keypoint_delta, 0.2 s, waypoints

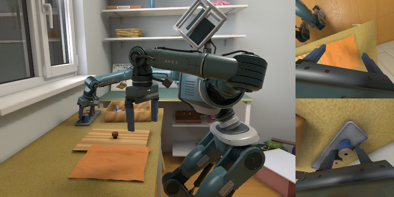R -364 364 1333, -29 93 24, -64 0 -77, 62. L -18 229 739, 0 100 0, -60 0 -80, 110. Base. Camera 410, 0 20 98, 100 2 0

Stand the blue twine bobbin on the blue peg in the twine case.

R499500500471500465530501536 L500500498500500502499498502
